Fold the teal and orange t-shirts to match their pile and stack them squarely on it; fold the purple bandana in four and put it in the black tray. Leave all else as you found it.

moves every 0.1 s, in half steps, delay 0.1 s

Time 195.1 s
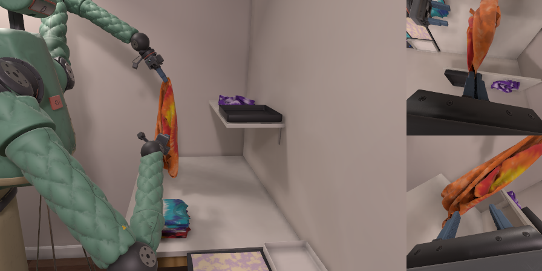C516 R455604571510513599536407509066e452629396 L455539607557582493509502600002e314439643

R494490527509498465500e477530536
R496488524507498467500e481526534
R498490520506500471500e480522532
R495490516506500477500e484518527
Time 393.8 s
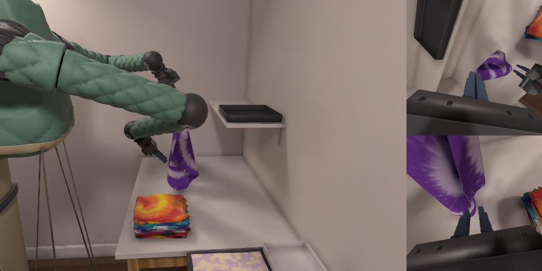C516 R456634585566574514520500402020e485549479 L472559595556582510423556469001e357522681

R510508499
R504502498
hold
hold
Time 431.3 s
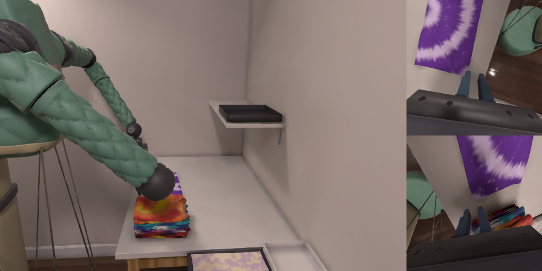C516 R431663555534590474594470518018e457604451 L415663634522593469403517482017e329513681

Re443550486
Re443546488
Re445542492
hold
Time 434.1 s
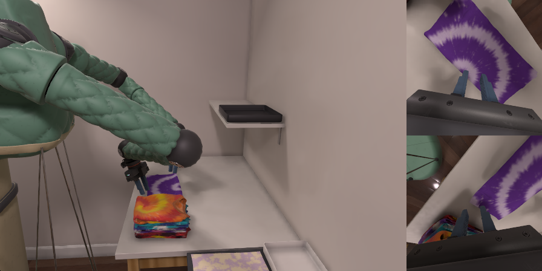C516 R434661557532595496537491593028e482571458 L463657603488597481437507578027e380542673

R504498500496468506500 L531504431506534502500e584526465
R506500498496468506500 L529502430506534502500
R506500498496468506500 L521504428506534502500
R506500500494468506500e507490491 L518504424504534502500
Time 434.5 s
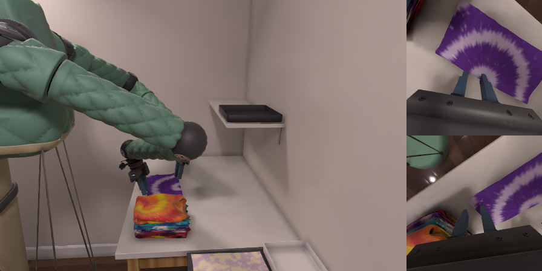C516 R435662557528596500513496599028e485565458 L470659588482598489460503592027e396547666

R508502497494468506500 L514512425504526502500
R510504497496470506500 L510520421504518500500
R514506499496474504500 L504528427502512500500e557534455
R512514497496480504500 L501530440502508500500
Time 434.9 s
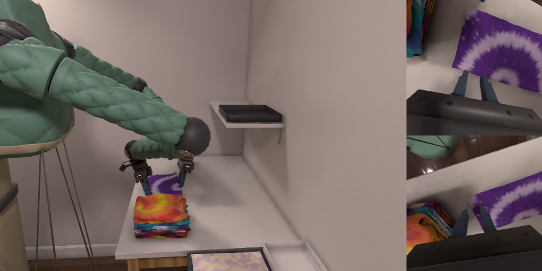C516 R438663557523597503490499600028e487562457 L473662572480598495477500597027e409554657

R512524497498486502500 L500526452502506500500
R512526497500492502500 L497518466500504500500
R506516498 L497508482
L497500492
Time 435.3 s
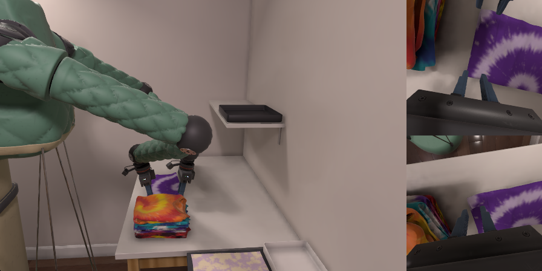C516 R441668557521598504481500598028e487562456 L473668563480598496481500598027e413558652

hold
hold
R500504496 L500502496
R500510496 L500510496
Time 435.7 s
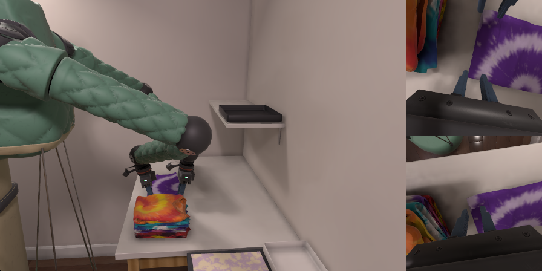C516 R441669557521598504481500598028e487563456 L473668563480598496481500598027e413558652

R498516496 L500518496
R498520496 L498522496
R498524498 L498522496
R498522498 L500522496
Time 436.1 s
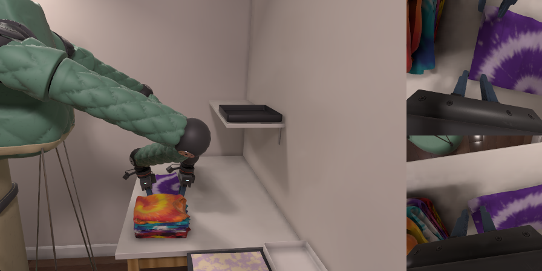C516 R441673556521598504481500598028e486565456 L473673562480598496481500598027e414561651

R498516496 L502518496
R498512496 L500512496
L498504496
hold
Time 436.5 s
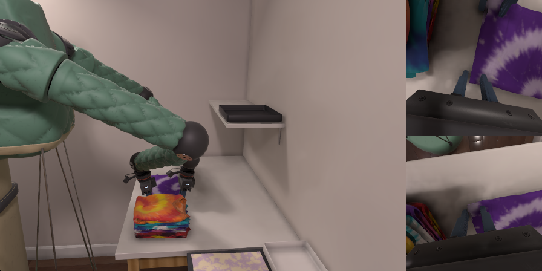C516 R441676556521598504481500598028e485566456 L474676562480598496481500598028e414563649

hold
R498504502500500500491 L498500502500502500491
R496504504 L496500504
R496504504 L496500504500500500500
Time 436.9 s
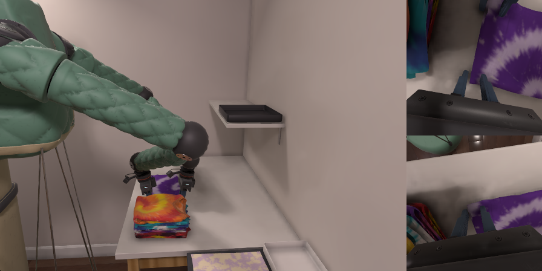C516 R440676557520598504481500598027e485567457 L474676562480598497481500598019e414562650

R498504500
hold
hold
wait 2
R498504502498500500491 L496500504500500500491
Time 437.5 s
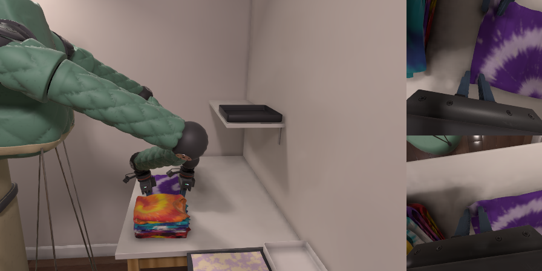C516 R440676557520598504481500598019e485567457 L474676563480598496481500598019e414562650

R498504504 L496500506
R498504504 L496500504
hold
L496500500
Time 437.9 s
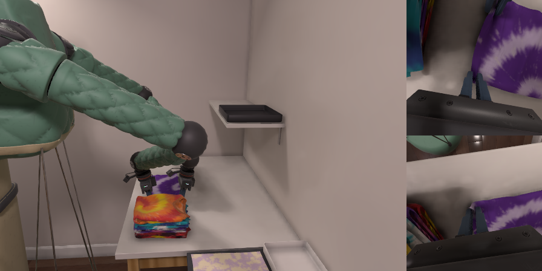C516 R440676558520598504481500598009e484567458 L474676564480598496481500598009e413562650

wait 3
R498504500500500498495 L496500502500500500495
R498504500500500498495 L496500504500500500495
R498504500
hold
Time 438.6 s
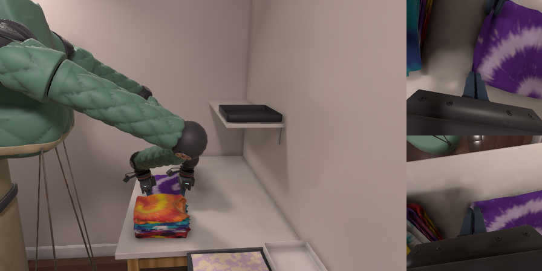C516 R440676559521598504481500598003e484567459 L474676564480598496481500598002e413562651

hold
hold
R498504498500500500490
hold
hold
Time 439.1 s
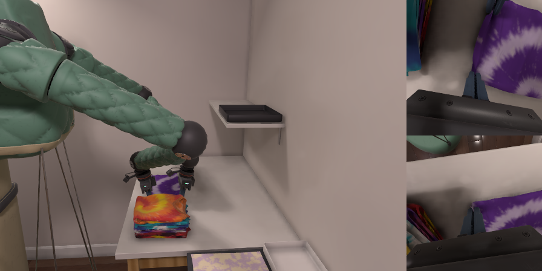C516 R440676559521598504481500598003e484567459 L474676564480598496481500598002e413562651

Re489524485
Re479550467
Re473564456
Re467568458
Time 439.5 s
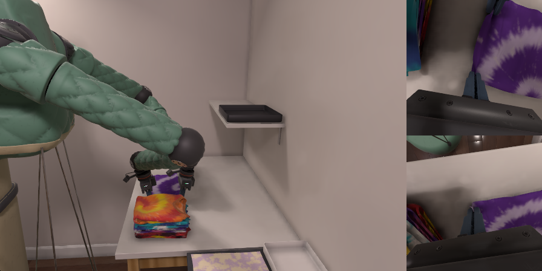C516 R440676559521598504481500598003e481575453 L474676564480598496481500598002e413562651

Re463568459
Re461566463
Re457564463
Re453564466
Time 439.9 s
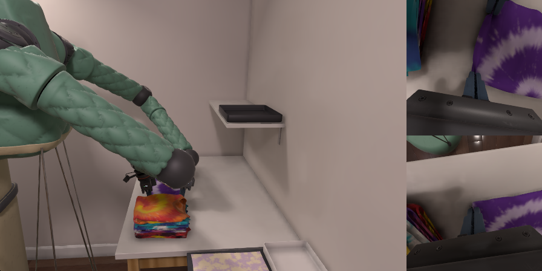C516 R440676559521598504481500598003e473588444 L474676564480598496481500598002e413562651

Re452562470
Re450560472
Re448556476
Re446554478
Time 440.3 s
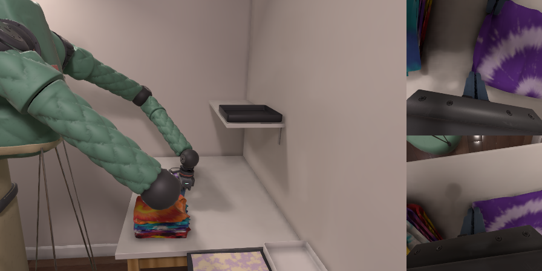C516 R440676559521598504481500598003e463601438 L474676564480598496481500598002e413562651

Re442554480
Re447548484
hold
hold
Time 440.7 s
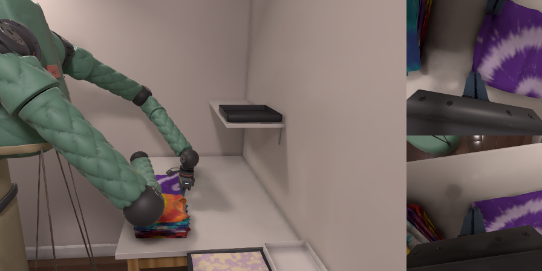C516 R440676559521598504481500598003e453610434 L473676564480598496481500598002e413562651

hold
R498498496 L498494500
R498492496e519484509 L496488500
R498482500e529474512 L496480500e506488502
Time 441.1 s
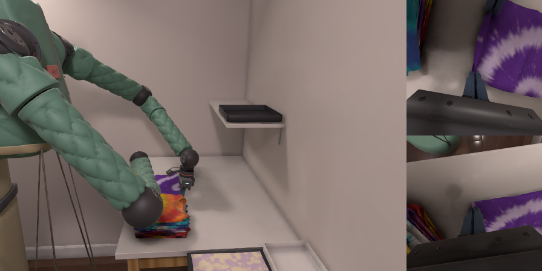C516 R440676559521598504481500598003e455609434 L473676565480598496481500598002e412561651

R498472504e527474514 L498472502
R496464506502500502500e519482515 L496464506
R495462510 L495460512
R495458516504500500500 L493458517
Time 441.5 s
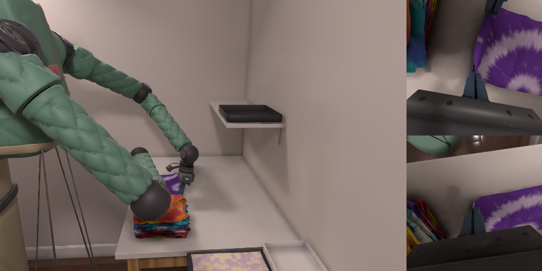C516 R440669561520598505481499598003e459605436 L473669566480598496481500598002e411557654

R494460523504500500500 L494462521
R494466523 L496466520
R496472520502500500500 L496472520498500500500
R497480514504500502500 L495480516
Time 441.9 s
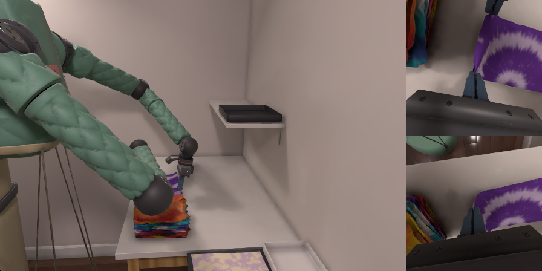C516 R439662566520598507481497598003e460603440 L472662571480598496481501598002e407553658

R495486510 L497484510
R496492504502500500500 L498490504
hold
hold
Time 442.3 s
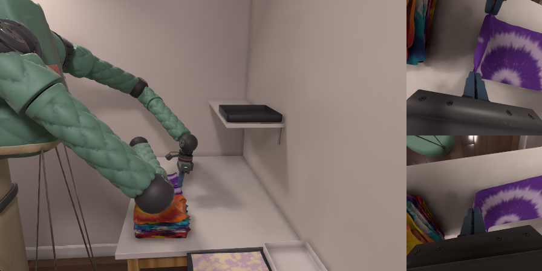C516 R438661567520598508481495598003e460603441 L472660573480598495481501598002e406551660

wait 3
R498496498 L498496498
Re500510504 Le506506500
Re502518506 Le504512502
Re506522506 Le502518504
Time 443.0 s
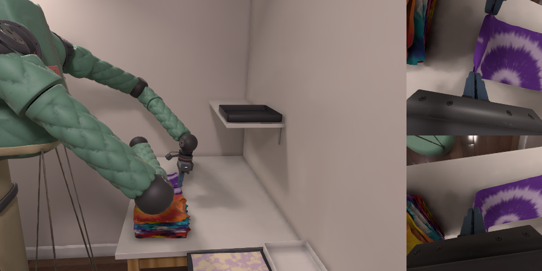C516 R438661567520598509481495598003e460605441 L472661573480598495481501598002e406552660

R500494498e509522507 L500494498e502520504
Re511526509 Le502524504
Re511528509 Le500526504
Re511528509 Le500526504
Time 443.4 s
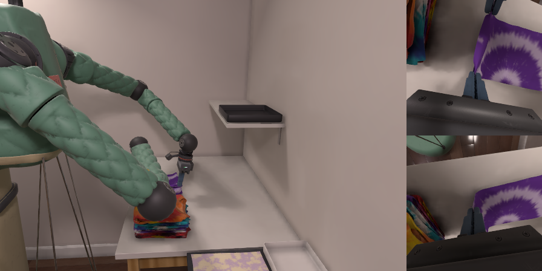C516 R438661567520598509481495598003e463611442 L472660573480598495481501598002e405557662

Re509526509 Le500524504
Re509524509 Le502524504
R498498498e509522509 L498498496e502522502
Re507518508 Le504518500
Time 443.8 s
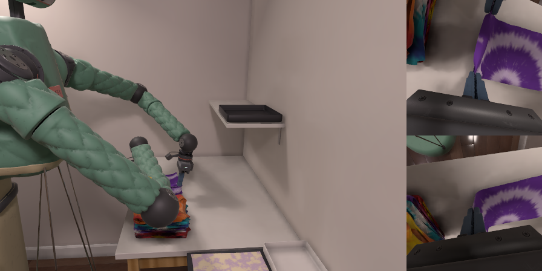C516 R438661567520598509481495598003e464616443 L472660573480598495481501598002e404561663

hold
R500498498
L498498498
hold
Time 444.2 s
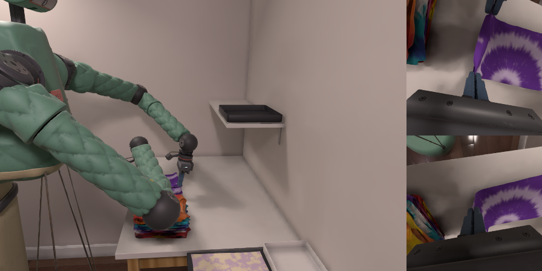C516 R438660567520598508481495598003e465617443 L472660573480598495481501598002e404562664

hold
R498498498 L498498500
R496494502e509494511 L498496504
R497490508e519482519 L497492510
R495486516502500500500e526470524 L495484518
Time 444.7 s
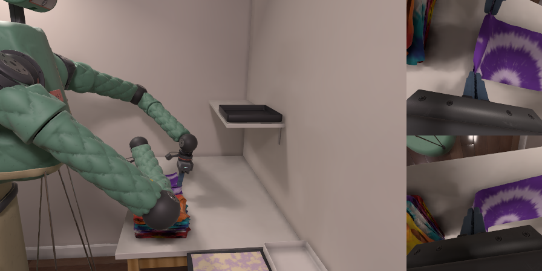C516 R438660568520598509481495598003e467616445 L472660574480598495481501598002e403562665

R494480523504502502500e518474527 L494480523
R490476531506500502500e504488528 L492478529
R491476537506500502500 L491476535498500500500
R491476541508500501500 L489476543
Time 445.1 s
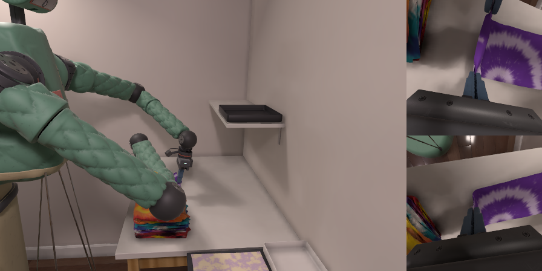C516 R437656574519597512481492598003e469612451 L471656580480598495481501598002e398558668

R491478543508500501500 L489478543498500500500
R491480545508500499500 L489480545
R490482547508500499500e489502539 L492482547498500500500
R488484549510500501500e485506537 L492486549
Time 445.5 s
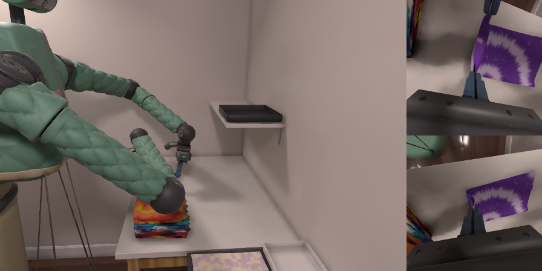C516 R435652584519597517481487597003e467612458 L468652590480598493481503598002e389554672

R488488549510500501500e485502537 L490486551
R488490549508500501500e485500539 L488488549498500500500
R490494549508500501500e485500539 L488492549
R488494551510500501500e483502539 L488496551498500498500
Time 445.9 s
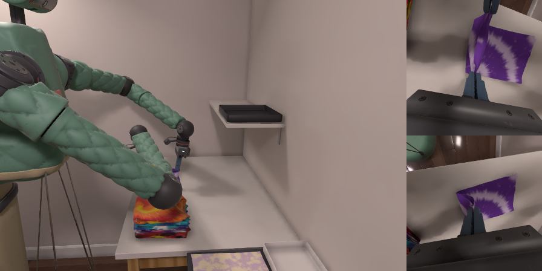C516 R433651596517596522482481596003e464612466 L466650602480598492481505598002e381550676

R490498551510500501500e483502537 L490498549
R488500549510500501500e483502535 L490502549498500500500
R490504547508500501500e481504536 L490502547
R490506547508500501500e479504536 L490504549
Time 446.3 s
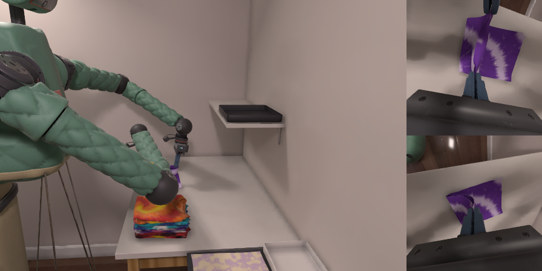C516 R431651607516594529482474595003e460613473 L464651613481598490481506598002e374548678

R489508545510500501500e479504534 L488508547498500500500
R489510543510500499500e478504532 L489512545
R491512541508500499500e478504532 L489514541
R491514539506500502500e478504532 L491514537500500498500
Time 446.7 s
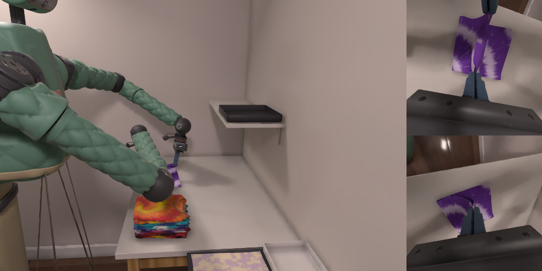C516 R429654617516593534482469593003e456614479 L462654624480597489481508598002e369546679

R491516537506500502500e476506530 L493516537498500498500
R491520535508500501500 L491520537
R493522533508500501500 L493522533
R494522527506500500500 L494522527
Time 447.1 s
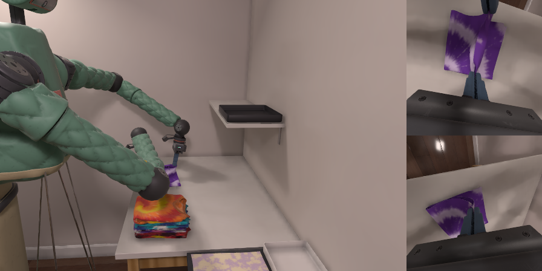C516 R427659626515591538483464592003e452615483 L461658632481597488481509598002e366546679

R494524525504500500500 L494524525500500500500
R494526521504500500500 L494526523
R493528517504500500500 L495526518
R493528515504498502500 L495528514500500498500
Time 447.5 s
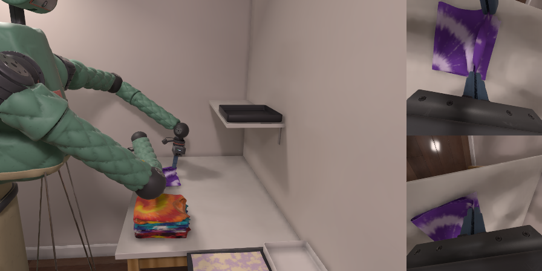C516 R426665632515590541483462591003e449616486 L460665638481597487481509598002e366548679

R497528510e477510514 L495528510
R498526506502500500500 L496526506500500500500
R498522502 L498520502
R498514500 L498514500
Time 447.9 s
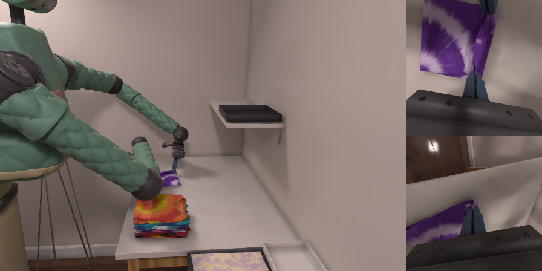C516 R426671634514590542483460590003e445618487 L459671640481597487481510598002e367550679

R498510498 L498510498
R498502498502500500500
R498498498 L500498498
hold
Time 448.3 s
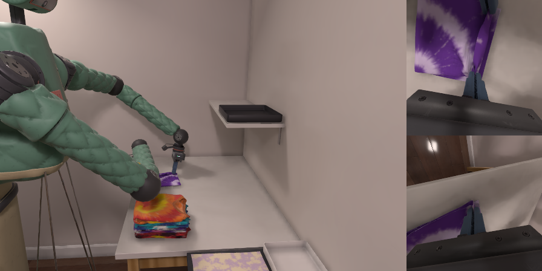C516 R426674634514589543483460590003e445619487 L459673640481597487481510598002e367551678

hold
hold
hold
Re515478517
Re530460522 Le512502497
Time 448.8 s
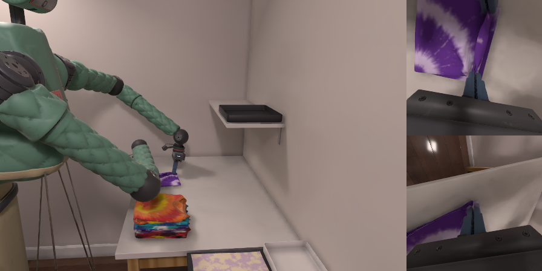C516 R426674634514589543483460590003e447617487 L459673641481597487481510598002e367551678

Re534454523
Re530454524
Re528454526
Re526452526
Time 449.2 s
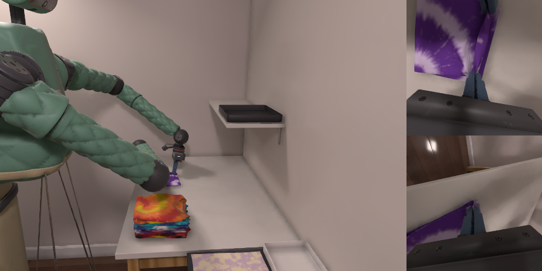C516 R426674634514589543483460590003e455608491 L459673641481597487481510598002e368550678

R498494498500500500514e522456526 L498498498500500500515
R500492498e516464523 L500500498
Re507474517 L502500498
R500494500 L502498500
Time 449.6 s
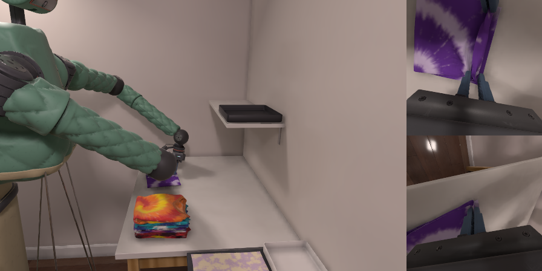C516 R426673634514589543483460590003e459600493 L460674641481597487481510598017e368551678

R498496502 L500496504
R498496506504500502500 L499496508
R497496510 L497496512
R497498514504500502500 L497496514
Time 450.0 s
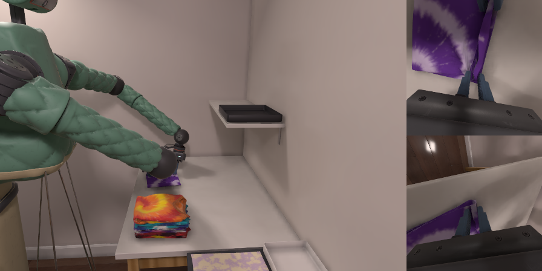C516 R426673636514589544483458589017e459600494 L460674643481597487481510598017e368550678

R495496516506500500500 L495496516
R495496516506500500500 L495498516
R493496517506500502500 L495496516
R495496516506500502500 L495494516
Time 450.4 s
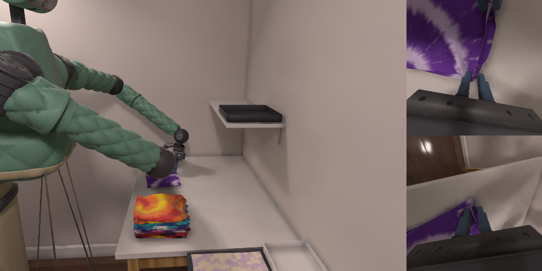C516 R425673640513587548483454587017e457600496 L459674647481597487481510598017e367550679

R495492514506500502500 L495490516
R497482514506500500500 L495482514
R497468510504500500500 L495470510
R498454504 L496454504
